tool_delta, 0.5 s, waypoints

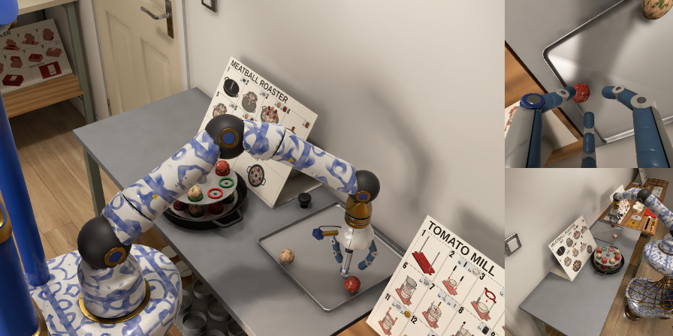R 240 1165 1124, -3 100 0, 39 1 92, 46, tips 0 -31 146, 27 16 146, -26 15 146. Base. Camera 1235, 0 61 79, 100 0 0

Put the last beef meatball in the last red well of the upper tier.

R485493502500499504499t500500500i500500500m500500500
